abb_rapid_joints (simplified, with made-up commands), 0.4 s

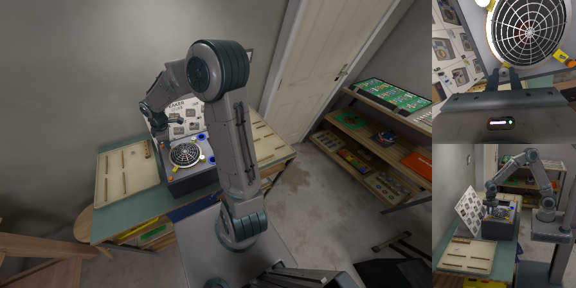R joints 6 24 30 111 -16 50 -47, 497 141 1054, 0 -1 -100, -98 18 0, 23. Torso joints 591. Base. Camera -7 118 1598, 58 -27 -77, -42 -91 0
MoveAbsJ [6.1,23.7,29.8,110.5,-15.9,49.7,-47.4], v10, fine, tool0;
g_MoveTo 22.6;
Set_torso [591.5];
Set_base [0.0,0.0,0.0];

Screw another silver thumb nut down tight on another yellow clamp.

MoveAbsJ [-3.5,21.7,17.6,111.0,-9.3,48.0,0.1], v150, fine, tool0;
g_MoveTo 16.8;
